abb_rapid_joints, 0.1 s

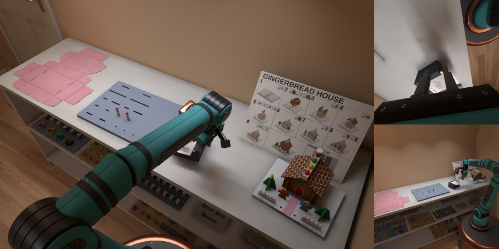R joints 25 -19 121 11 77 -88, 445 -129 127, 9 17 -98, -88 48 0, 30. Camera -227 -277 959, 66 21 -72, 25 -97 -5
MoveAbsJ [24.5,-18.5,120.7,11.1,77.4,-88.3], vmax, fine, tool0;
g_MoveTo 30.4;

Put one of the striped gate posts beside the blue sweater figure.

MoveAbsJ [13.0,-18.1,120.6,12.2,74.2,-76.4], vmax, fine, tool0;
